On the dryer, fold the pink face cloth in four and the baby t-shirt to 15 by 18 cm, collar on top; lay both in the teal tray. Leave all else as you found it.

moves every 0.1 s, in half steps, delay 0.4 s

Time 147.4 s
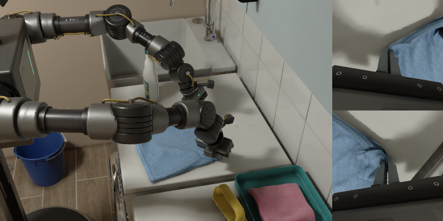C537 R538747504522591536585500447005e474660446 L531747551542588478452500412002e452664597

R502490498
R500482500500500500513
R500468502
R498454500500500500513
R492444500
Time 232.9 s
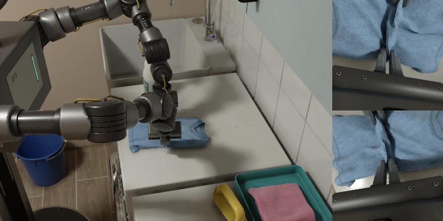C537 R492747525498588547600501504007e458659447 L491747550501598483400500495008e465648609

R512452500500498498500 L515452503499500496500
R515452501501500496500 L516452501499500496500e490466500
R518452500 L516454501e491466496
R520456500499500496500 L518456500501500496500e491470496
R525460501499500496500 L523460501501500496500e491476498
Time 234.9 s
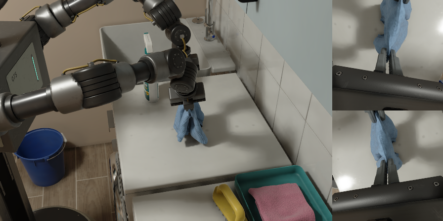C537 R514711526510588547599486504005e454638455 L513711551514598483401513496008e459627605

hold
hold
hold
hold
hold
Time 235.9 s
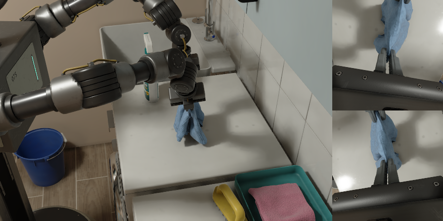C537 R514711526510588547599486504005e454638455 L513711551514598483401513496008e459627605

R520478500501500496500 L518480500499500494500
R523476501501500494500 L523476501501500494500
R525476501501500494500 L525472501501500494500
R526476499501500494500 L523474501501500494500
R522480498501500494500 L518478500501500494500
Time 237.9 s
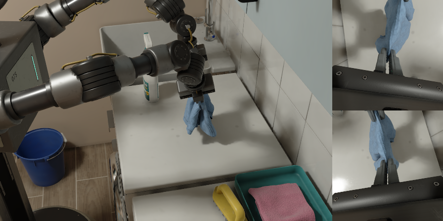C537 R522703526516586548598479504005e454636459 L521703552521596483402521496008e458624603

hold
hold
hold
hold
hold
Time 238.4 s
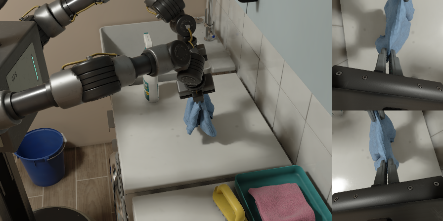C537 R522703526516586548598479504005e454636459 L521703552521596483402521496008e458624603

hold
hold
hold
hold
hold
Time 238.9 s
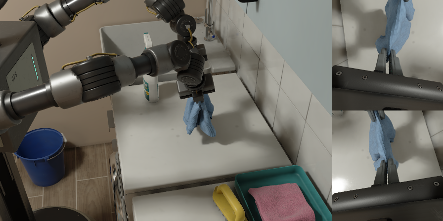C537 R522703526516586548598479504005e454636459 L521703552521596483402521496008e458624603

hold
R496510499500500498500 L494508501
R492522500 L490520500
R484532499499500496500 L484532499502500498500e500506512
R479536498499500496500 L479536498501500496500
R475536497501500496500 L475536499501500496500
R473532497501502496500 L471532498499500496500
R469528498499500496500 L467528497
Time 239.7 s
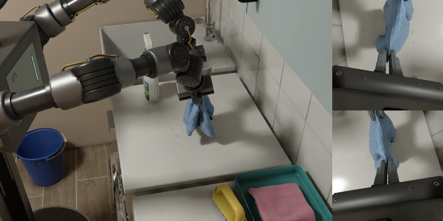C537 R521705525517586548598479504005e454637457 L520705552521596483402521496008e459625604

R465526497499500496500 L465524497500500498500
R461524498 L463522497
R458522496 L458522496502500498500
R458520494500500498500 L458520494
R458520494 L458520496500500498500
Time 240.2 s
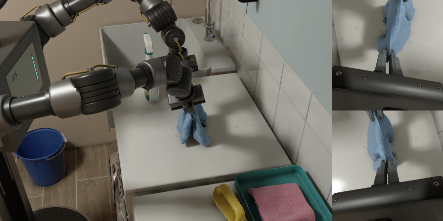C537 R515714525520586548597475504005e455639450 L513714551525596484403524496008e459628608

R458522496 L458520496500500498500e498502509
R461524498502500498500 L458522496500500498500e499500504
R462524496 L460524496
R462524494 L462526496
R462526496 L465526497
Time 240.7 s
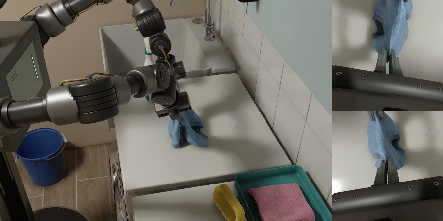C537 R504720524522585547596473504005e454640442 L503719550527595484404526496008e458630612

R463528497 L463526497500500498500
R465528497500500498500 L463526497
R465526497 L463526497
R463528497 L465526497
R463528497 L462528496
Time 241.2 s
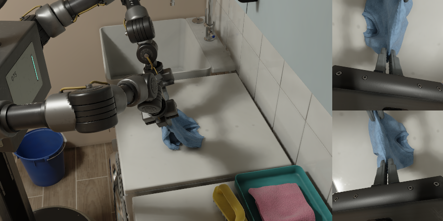C537 R494726523523585548596472503005e454643437 L493726549528595484404527496008e459631613

R465528497 L462528496
R465528497e502510498 L465528497e507510484
R464530495500500498500 L467530497502500498500
R464530495 L465530497
R466530495 L465530497500500500500
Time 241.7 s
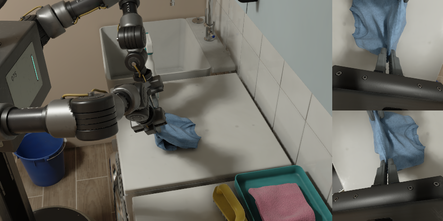C537 R485733523524584548596471503005e454647435 L484733549528594484404528496008e461635612

R469530496 L469528496
R473526497 L473524497
R481518498 L479518498
R490508500 L490510500
R496504501
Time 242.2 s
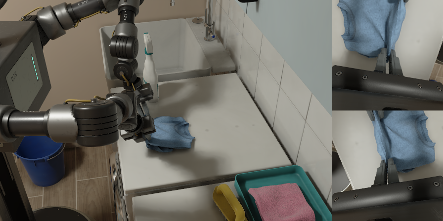C537 R476741522525584548595470503005e455651434 L475741548529594484404529496008e463639608

L500500500
hold
hold
hold
R498498498500500500512 L498498500500500500511
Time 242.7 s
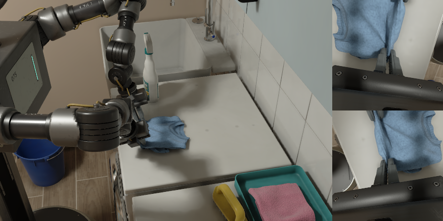C537 R472745522525584548595470503005e455655434 L470745548529594484404529496008e464642607

R496498499500500500525 L496498501500500500522
R494496499 L494496499
R492492500500500500511 L489492498500500500524
R490480500 L489482498
R490470500 L490470500
R492462500 L492456500
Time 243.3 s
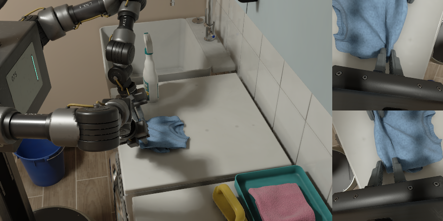C537 R471745521524584548595470503029e455654434 L470744548529594484404529496016e464642606

R494460499500500500503 L492448502500500500507
R496462501 L491450506500496502500
R498470502 L484458511501490506507e480450502
R500478502498498502500 L479454519502486508500
R501484504499498504500 L476444523502484508507
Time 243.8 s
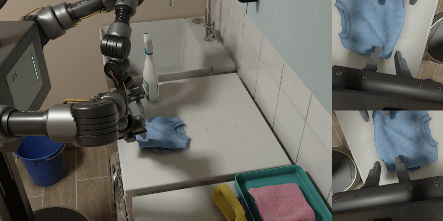C537 R469738521525584548595470503036e455650433 L468737548529594484404529496039e463637606

R499492506498500509500 L475440528502482510500
R498498509498500511503 L474440530502482510507
R500500508498500511500 L474442532504484511500
R500502508497500513500 L474442534504484511506
R500504510497502513500 L476442533503484514500
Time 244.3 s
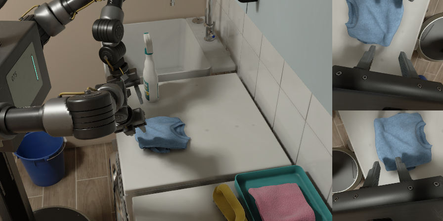C537 R469732522522585548596472504036e453644433 L463724552526596488404524486054e457623609

R499504515496500511500 L477442535503484514506e447460540
R499504516498500511500e503498524 L477444537503486514500e446462538
R499506516498500511500 L475444538505486513506
R499508516499500513500 L475444538505486513500
R500510518497500513500 L477444539502484512506
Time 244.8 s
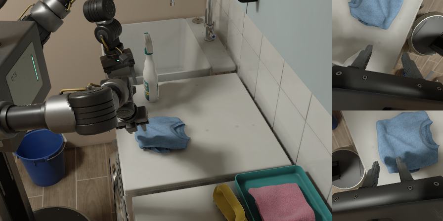C537 R469733524513588545599483504039e454643437 L456708560517598493405515472073e445611618

R501512522496500511500 L480446541502484512500
R499514525498500511500 L480448543503486514503
R500512520498500509500 L483458536504488511500
R501508514499500506500 L489468525504492507500
R501504506 L495482513503496504500
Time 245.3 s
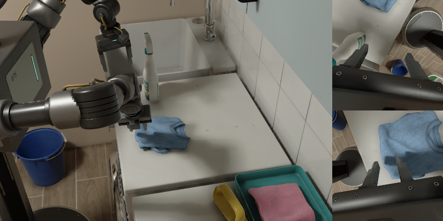C537 R469734529503590543600494504039e455644443 L450694571507600498409506460085e431603629

R500502500500500502500
hold
hold
R506498499498508500505
R509496496498518502512
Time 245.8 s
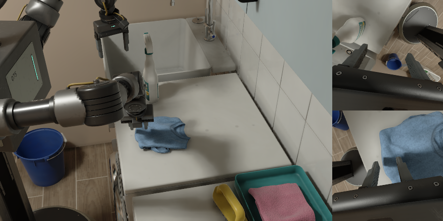C537 R469737533498591542600500504039e456647448 L447685578500600500412500453088e423601635

R515494495496526503500
R517492492495530503511
R519492494495532503500
R519494492495534505508
R519496492495534505500
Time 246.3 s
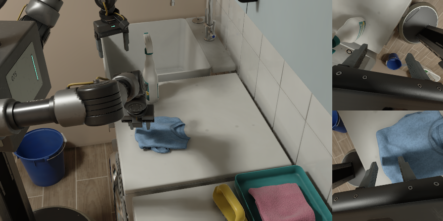C537 R470736532500591541600501496051e456647448 L447685578500600500412500453088e423601635

R521496492495534503507
R519496492495534503500
R517496494496532503507
R517498494496532503500
R519500492495532505508
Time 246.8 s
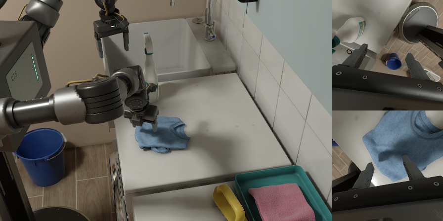C537 R475735530508593536594504467072e456646450 L447685578500600500412500453088e423601635

R519500492495534505500
R517500492495534503506e498492521
R515500493495532503500
R517500492495532503503
R519502494495532505500
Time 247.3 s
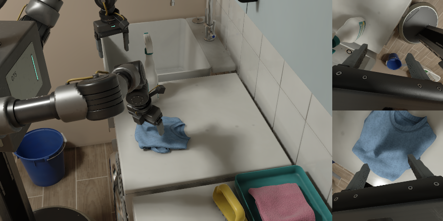C537 R480734528514595528580506440088e456645453 L447685578500600500412500453088e423601635

R519504494495532505504
R519506494495532505500
R521506492495532503503
R519506492495532503500
R517508492495532503503
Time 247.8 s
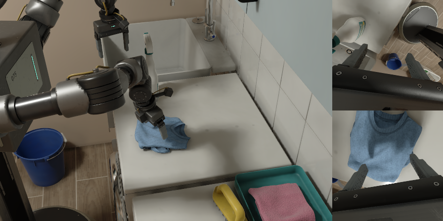C537 R485735527518597519559505419101e456645458 L447685578500600500412500453088e423601635

R515510495495532503500
R513510495495532503503
R509512496496530503500
R505512497496526503500
R502516498
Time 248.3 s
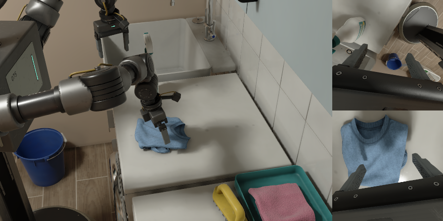C537 R490737525518598510533503406107e456647464 L447685578500600500412500453088e423601635

R500518500498506500500
R500518500
R500512500500500500500
R500506500
hold
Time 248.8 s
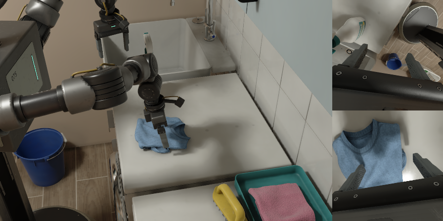C537 R491740524517598503513501401110e456650470 L447685578500600500412500453088e423601635

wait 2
R500502500502500500500
R500506500
R500510498502500502500
R498512498504500501500
R498512498
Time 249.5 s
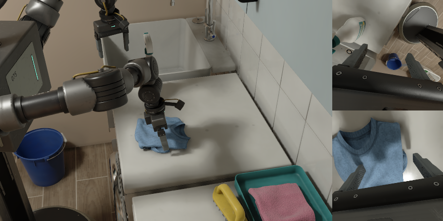C537 R491742524517598503513501401110e456652470 L447685578500600500412500453088e423601635

R498512500504500501500
R500512500
R502510500504500499500
R502510500504498499500
R500508500
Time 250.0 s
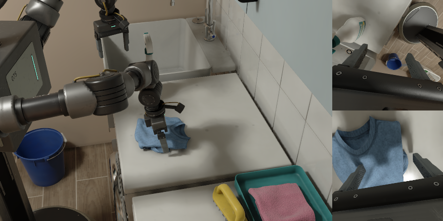C537 R491745524517598505513503401110e457654468 L447685578500600500412500453088e423601635

R498506498502500502500
R498504500
R500502500
hold
hold
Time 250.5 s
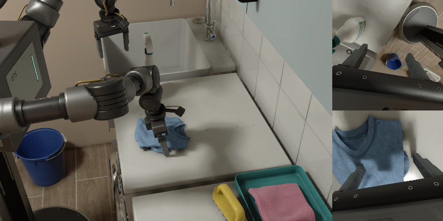C537 R491748524516598508513506401110e457657466 L447685578500600500412500453088e423601635

R498500502500500500494
R499500504500500500488
R499500506
R499500506500500500492
R497500507
R499502506500500498493
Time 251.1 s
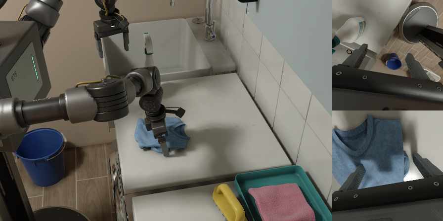C537 R491748524516598509513507401110e457657466 L447685578500600500412500453088e423601635

R499502506
R499500506498500500494
R499500506
R499500506500500500495
R497500507
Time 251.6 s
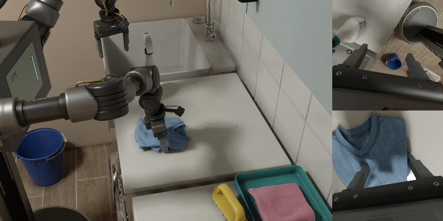C537 R491748526516598509513507401086e457657467 L447685578500600500412500453088e423601635

R497498507500500500494
R498498509
R500500508500500500494
R499500506
R499500504
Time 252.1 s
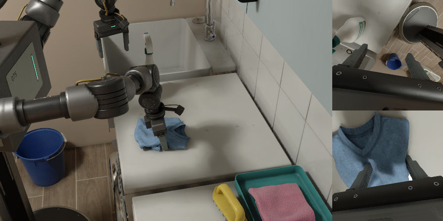C537 R491748528516598509513507401075e457657469 L447685578500600500412500453088e423601635

hold
R500500502
hold
hold
hold
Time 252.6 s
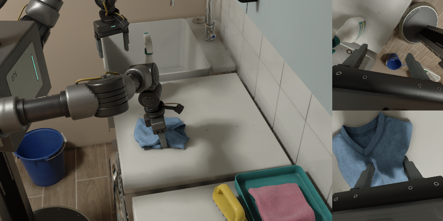C537 R490748529516598509513507401063e457658471 L447685578500600500412500453088e423601635

R500500492500500500514
R501500485500500500528
R503494483
R503488483500500500528
R501474484
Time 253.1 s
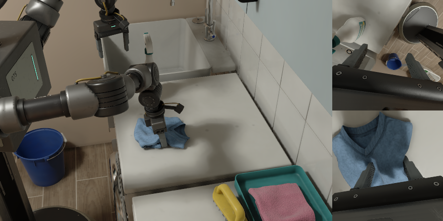C537 R490748530516598509513507401063e457658471 L447685578500600500412500453088e423601635

R501466485
R506466491498500500500
R512472498496500499504
R517474503494500499500
R523476503494500499500
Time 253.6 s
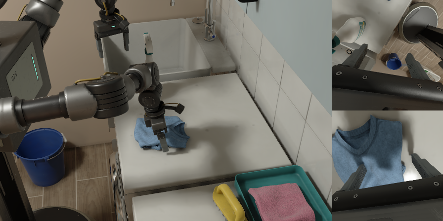C537 R491744526516598509513507401105e457656467 L447685578500600500412500453088e423601635

R527482505495500497500
R530492506499500494500
R534498507503500493500
R537502509505500493500
R532502508505500493500
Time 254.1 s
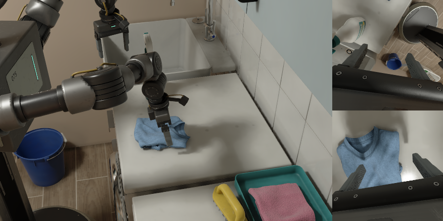C537 R495737525517598505513503401109e456650470 L447685578500600500412500453088e423601635

R524502505
R513502503502500498500
R504500501502500498500
hold
hold
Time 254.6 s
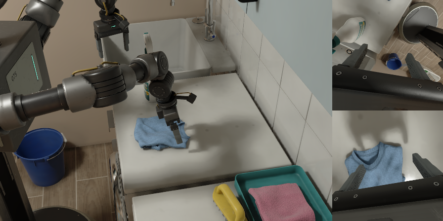C537 R504737527522597507513504401109e455651473 L447685578500600500412500453088e423601635

R504502499497500505496
R506506501494500509491
R506514501492502512500
R506520501491502514488
R504528501492500512500
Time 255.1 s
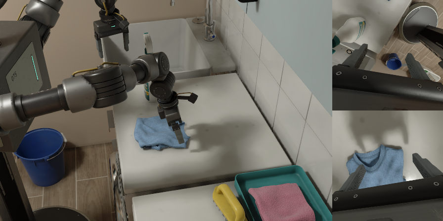C537 R505737527523597508513505401109e456652473 L447685578500600500412500453088e423601635

R502532502494500509500
R500534498
R500530500
R502518498
R500506500
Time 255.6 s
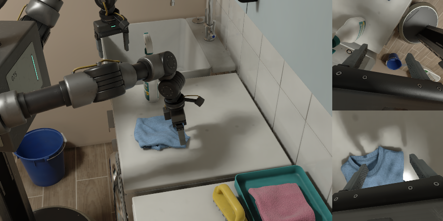C537 R506742528512599501513500401096e453657486 L447685578500600500412500453088e423601635

hold
hold
hold
R500502500
hold
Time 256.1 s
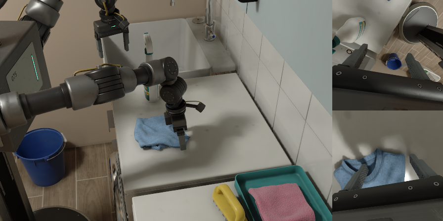C537 R506747527511599500512499401096e451662490 L447685578500600500412500453088e423601635

R500502500
R500502500500500500494
R498504502
R499502504500500500489
R499502504
hold
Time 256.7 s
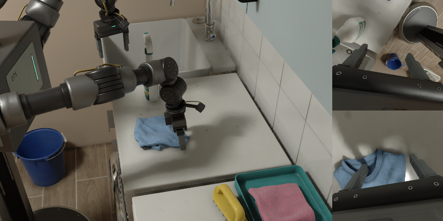C537 R506748527511599500512499401096e451662490 L447685578500600500412500453088e423601635

hold
hold
R500498500501500496500
R502498500502498489500
R502498500503498485500
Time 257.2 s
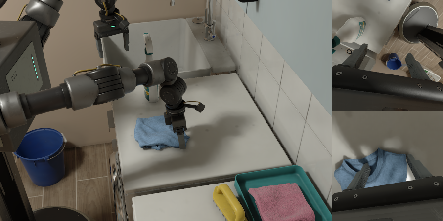C537 R506749528511599500512499401085e451663491 L447685578500600500412500453088e423601635

R502498500505500483500
R502498500503500485500
R502498500502498489500
R500500502503498493500
R500500500502500498500
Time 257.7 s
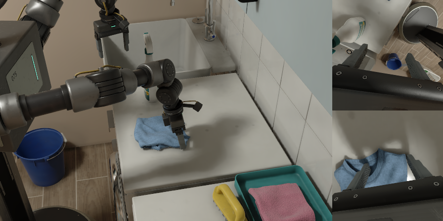C537 R507748528519598501513499401085e453661486 L447685578500600500412500453088e423601635

hold
hold
hold
hold
R500502500
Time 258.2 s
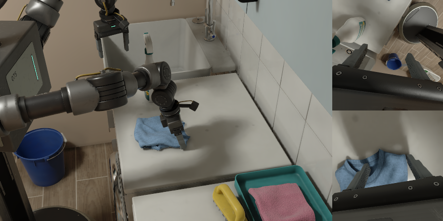C537 R507748528526597503513500401085e455660480 L447685578500600500412500453088e423601635

R500504500
hold
R500502500
R500502500500500500493
R498504502
R499504504500500500490
R499504506
